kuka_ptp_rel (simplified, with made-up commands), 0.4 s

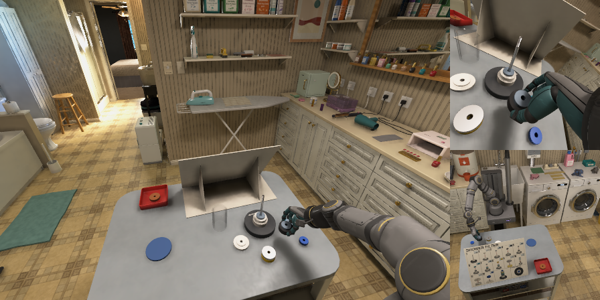R joints 95 28 60 118 25 26 -49, 438 -174 943, 5 34 -94, 99 -13 0, 27, tips 13 12 104, 13 66 105, 5 37 56. Torso joints 541. Base. Camera 27 138 1537, 84 -19 -51, -22 -98 0

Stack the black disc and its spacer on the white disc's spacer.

PTP_REL {A1 -5.48, A2 -5.39, A3 -0.06, A4 -8.09, A5 -1.17, A6 8.66, A7 8.22}
GRIP(11.7)
